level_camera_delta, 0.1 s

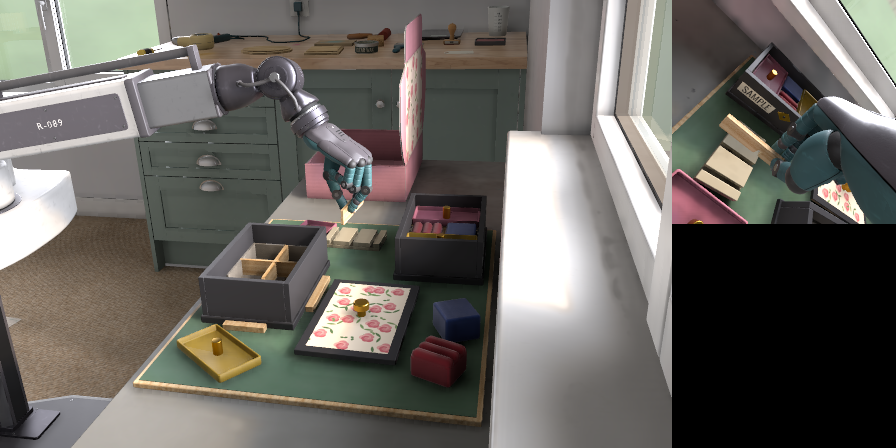R 3 409 1088, -4 99 -9, 95 1 -31, 0, tips 15 39 121, 24 55 121, 6 55 123, -8 28 67, -17 30 58. Base. Camera 502, -2 38 93, 100 4 0

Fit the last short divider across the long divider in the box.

R487474485502514503499t502515494i498494498m500493497r500500498l500501499
